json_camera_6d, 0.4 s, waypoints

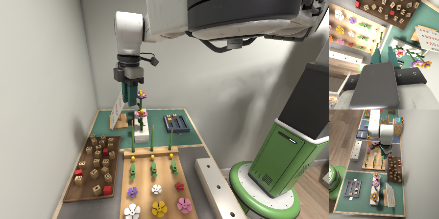R -122 -32 530, -10 87 48, -67 -41 62, 24. Base. Camera 508, 8 -87 -49
{"arm": {"position": [-0.122, -0.032, 0.530], "rotation": [-0.739, 0.260, -0.621, -0.666, -0.414, 0.620], "gripper": 0.024}, "base": [0.000, 0.000, 0.000]}

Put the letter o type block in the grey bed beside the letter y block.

{"arm": {"position": [-0.174, 0.093, 0.484], "rotation": [-0.695, 0.300, -0.654, -0.714, -0.394, 0.578], "gripper": 0.024}, "base": [0.000, 0.000, 0.000]}
